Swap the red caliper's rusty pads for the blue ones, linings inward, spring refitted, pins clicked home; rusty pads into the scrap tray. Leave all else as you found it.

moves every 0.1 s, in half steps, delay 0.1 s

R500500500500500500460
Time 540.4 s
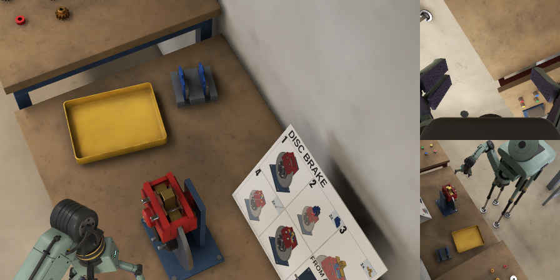C560 R453870370522595479598479506120e390834310

R503494510506502499460
R511486527516506498460
R517478544524510499460
R520472554530510499460
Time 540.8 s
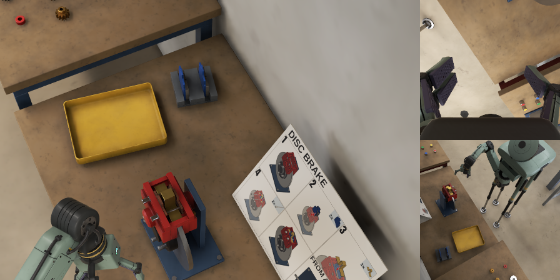C560 R454868373522596486597478501102e391835311

R523468558532512498460e523506509
R523470558534512498460e521506510
R523470560534512500460e523510509
R523470558534512500460e525514509
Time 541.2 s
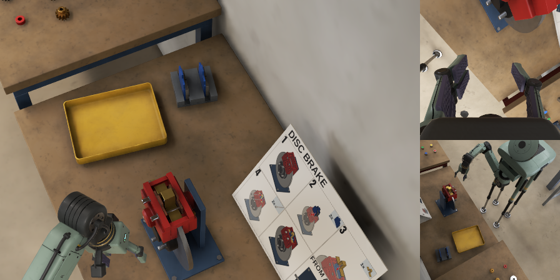C560 R460861387522597509597479485061e398837314

R523470558534512500463e525514509
R523470560534512502500e525516509
R523470558534512502500e525516511
R525470560534512502500e525518511
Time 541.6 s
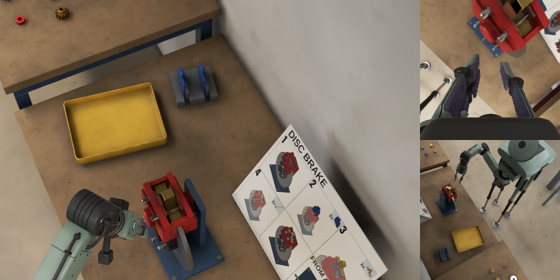C560 R465854400523592531595486472025e404839316

R523472558533510504500e525518511
R523472558535510504500e525520511
R520474554531510504500
R517478542525508503500
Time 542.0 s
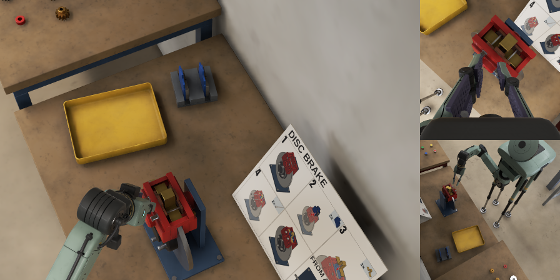C560 R469849412523584550593496463024e409843319

R509486527516504502500
hold
hold
hold
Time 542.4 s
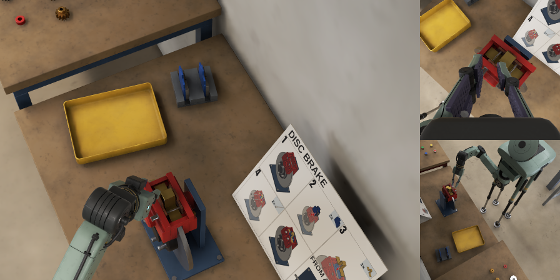C560 R471847415523580555592500461024e411845319

B500501499
B501504497
B502507494
R500500502 B502511491
B503515487
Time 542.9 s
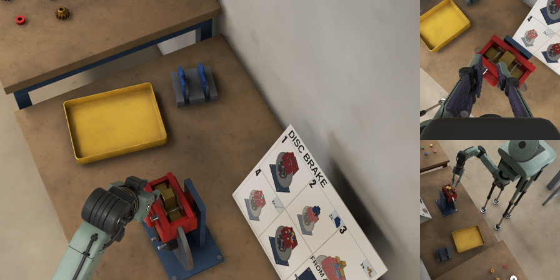C560 R471847415524580555592500460024e409845320

B504519484
B504522481
B505526478
B506528476
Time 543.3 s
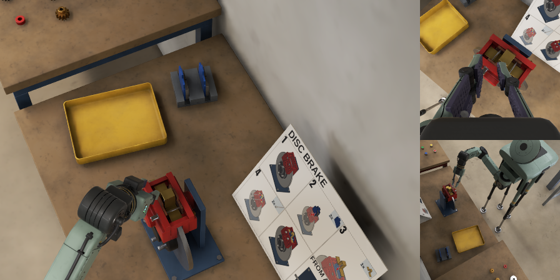C560 R470847415527580554590500455024e403845323

B507531474
B507533472
B508537468
B509539466
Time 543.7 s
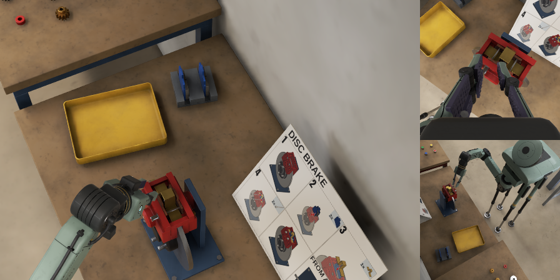C560 R469847414531580552586500448024e395845329

B509541466
B509542464
B509543463
B510545462
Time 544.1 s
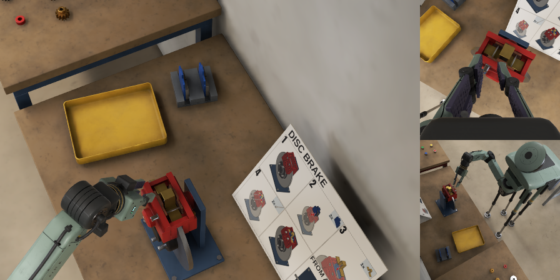C560 R468847414535580548581500441024e387845334

B510546461
B510545461
B511546460
B511546461
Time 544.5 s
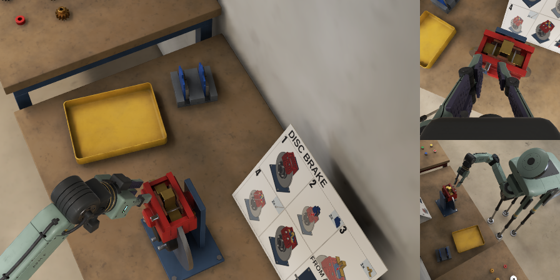C560 R466847414541580544572500431024e375845346

B510545462
B509544463
B509543463
B509542464
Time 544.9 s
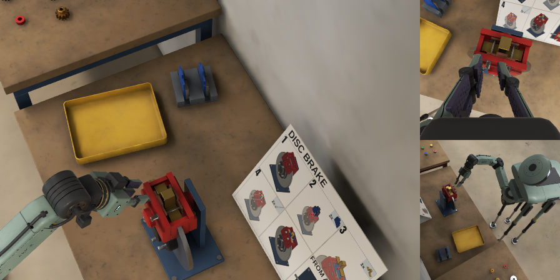C560 R464847414546580539564500423024e366845357

B509540465
B509538467
B508536470
B507533472
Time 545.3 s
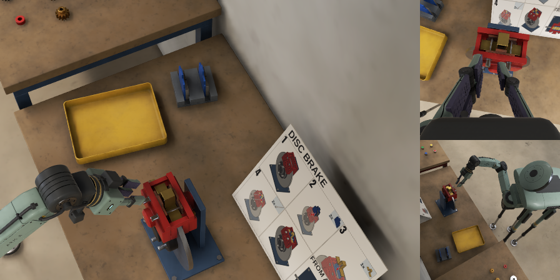C560 R463847414550580534556500417024e360845367

B507531473
B506528477
B505525479
B504521482
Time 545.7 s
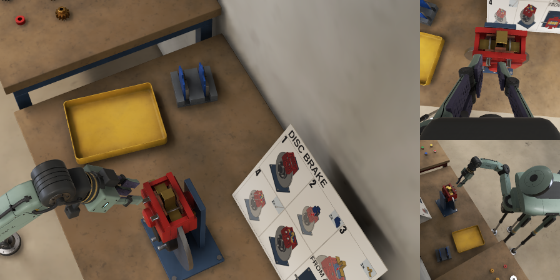C560 R462847414552580530550500413024e355845375

B503517485
B503514488
B502511491
B501507495
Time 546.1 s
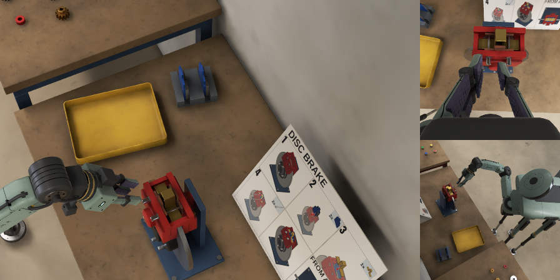C560 R461847414553580528546500411024e354845379

hold
hold
hold
R498518500
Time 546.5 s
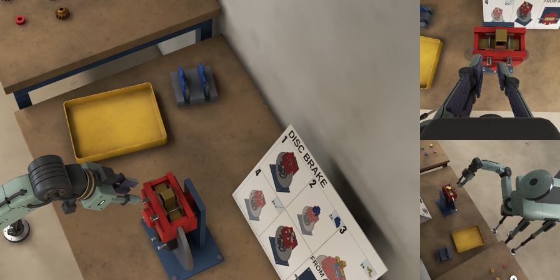C560 R461847415553580527546500411024e353845379

R496536502500502500500
R498554502
R502560504500502500500e485532494
R509554507e494520497
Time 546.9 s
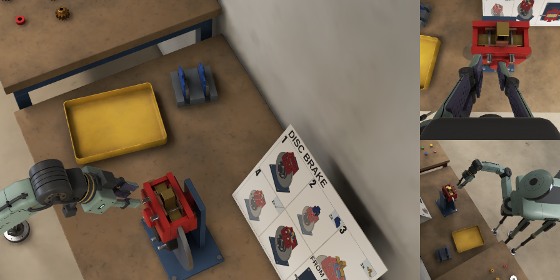C560 R461855415554580527545500411024e351851378

R513542509500502500500
R515530508
R513520507
R508512503
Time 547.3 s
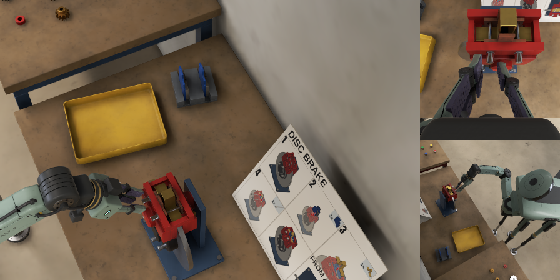C560 R463863417554580527544500410024e352853378

hold
hold
R500500502500500500476
hold
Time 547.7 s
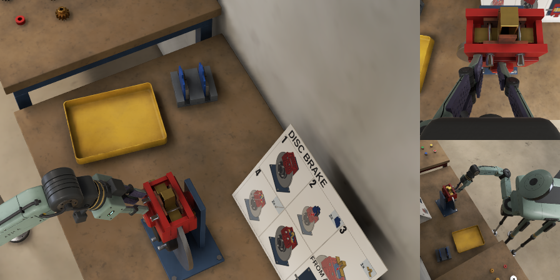C560 R464865417554580526544500410024e352853377

hold
hold
hold
R500500500
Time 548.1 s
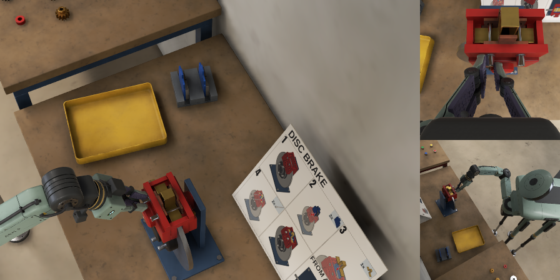C560 R464865417554580526544500410012e353853377

hold
hold
hold
hold
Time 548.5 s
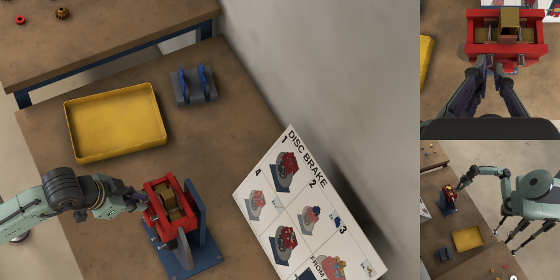C560 R464865417554580526544500410011e353853377

R494500497
R485500492
R479500488
R474500487
R474500487
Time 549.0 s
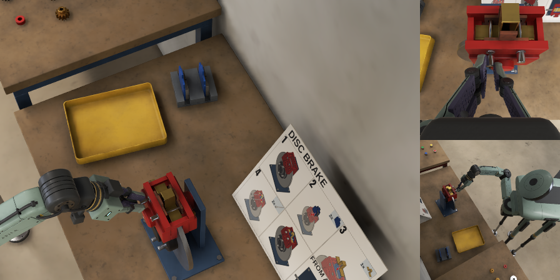C560 R462865416555579527544500410011e350855377

R474500485
R472498485e474502501
R472498485e476496503
R468498484e472500503
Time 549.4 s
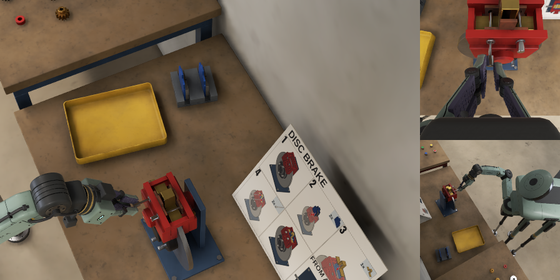C560 R458865414554579527544500410011e346856377

R463500480e466510502
R461500478e466508504
R466498482
R481498490
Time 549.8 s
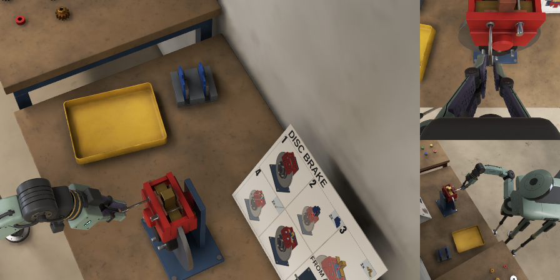C560 R451865410554580527544500410011e339858378

hold
hold
hold
R500500500500500500510
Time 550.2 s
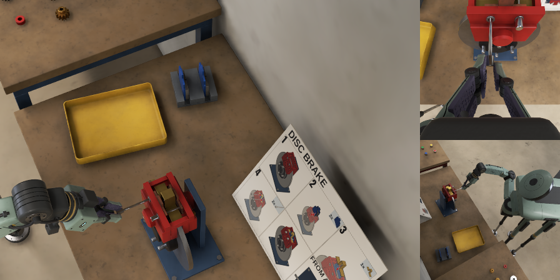C560 R450864410554580526544500410011e339858378

R500500500500500500507
hold
hold
R506492501500500500506
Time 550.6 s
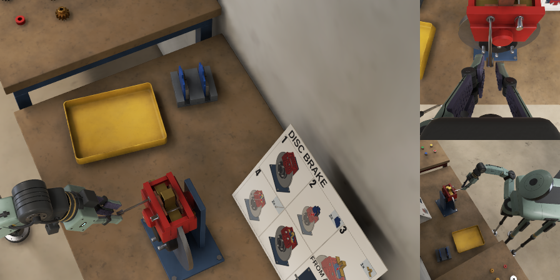C560 R450864410554580526544500410018e339858378

R515474506
R525462509
R533458504
R539466489e536472500
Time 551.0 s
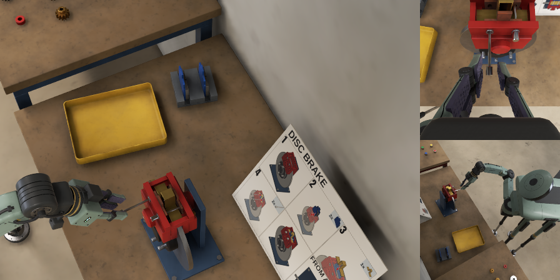C560 R455858411553580527544500410024e345853378

R543482469e532480500
R542502463
R541520471
R535528488
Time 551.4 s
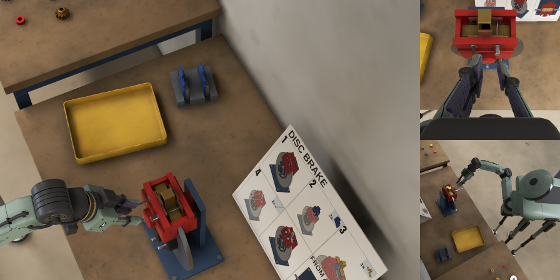C560 R464857405553580527544500410024e352851378

R528530501
R521528508
R517526508
R511520507e504504500
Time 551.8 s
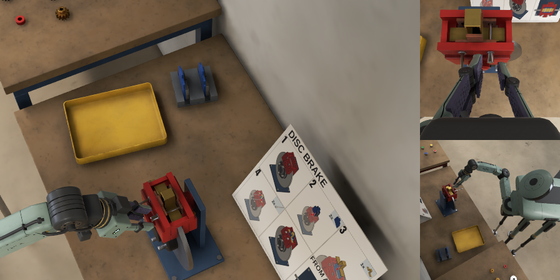C560 R469863406554580527544500410024e356854377

R506510503e500500500
Re500500500
hold
hold
R500500500500500500476
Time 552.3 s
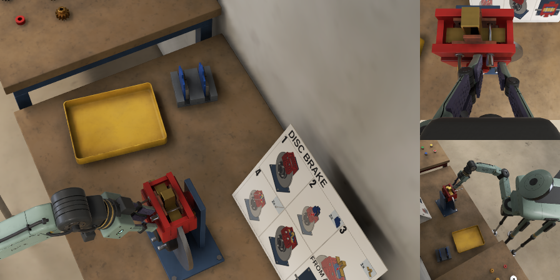C560 R469864406554580526544500410024e356854377

hold
R500502500
hold
hold
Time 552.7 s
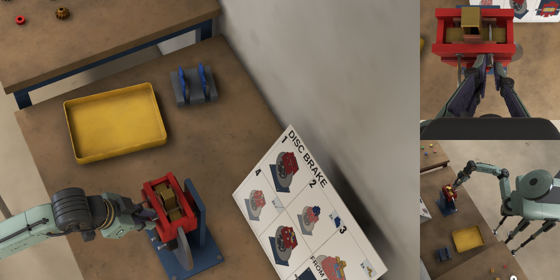C560 R469865406554580527544500410012e356854377

hold
hold
hold
hold
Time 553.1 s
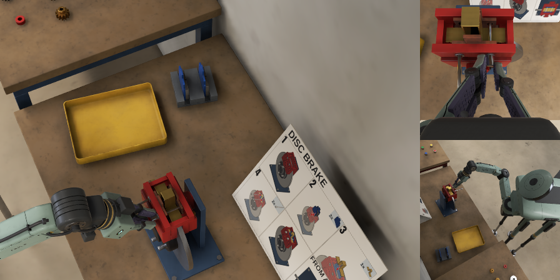C560 R469865406554580527544500410011e356854377

hold
R494500497
R485500494
R479500488500500500500
R474500487
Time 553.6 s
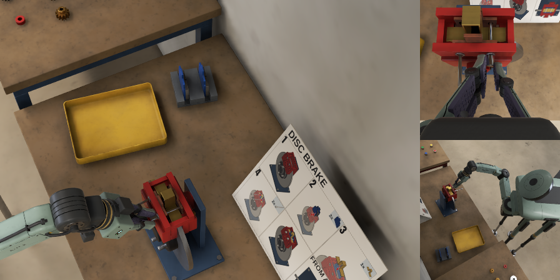C560 R469865406554580527544500410011e355855377

R472500485
R472498485
R472498485e476498501
R472498485e474498501
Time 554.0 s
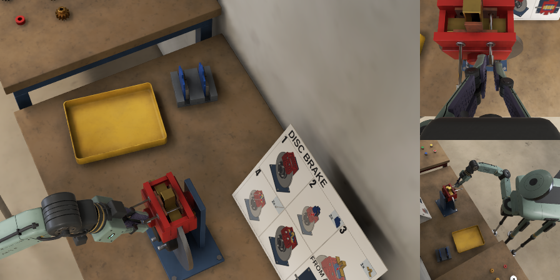C560 R465865404554579527545500410011e352857377

R468498482e472502501
R463498480e468506502
R459498479e464508502
R466498482e470508501
